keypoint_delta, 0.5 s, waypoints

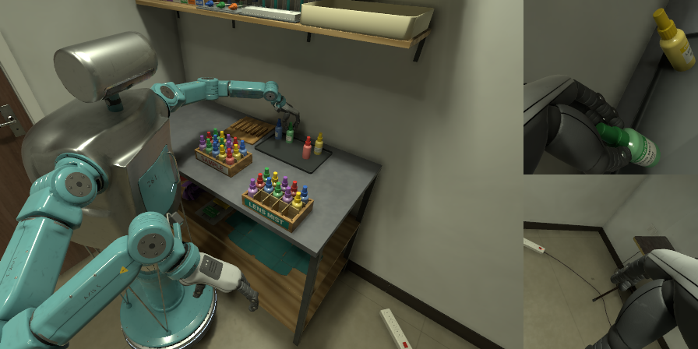R -70 551 285, 0 100 0, 99 0 -14, 96, tips 15 -12 123, 21 106 124, 4 106 125. L 151 664 1215, 0 100 0, -94 0 -35, 20, tips 15 -29 124, 24 -64 125, 6 -63 125. Base. Camera 752, 1 62 78, 100 -1 0

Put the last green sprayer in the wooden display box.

R499500501501500499501500499 L501498499516500509480500495t502480493i498510497m500510496 B500500500
